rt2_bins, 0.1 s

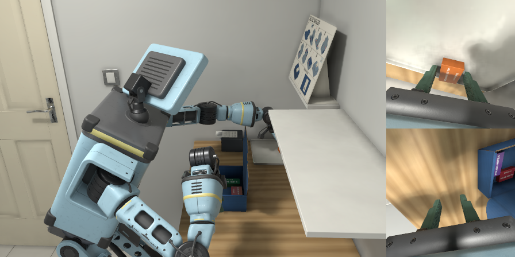R 403 -122 135, 25 18 -95, 1 98 19, 40. L 726 513 22, 42 5 -91, -15 99 -1, 56. Base. Camera 414 -1124 865, -8 91 -41, 100 7 -4

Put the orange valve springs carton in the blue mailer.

0 128 128 128 128 128 128 162 128 128 128 128 128 128 133 128 128 128
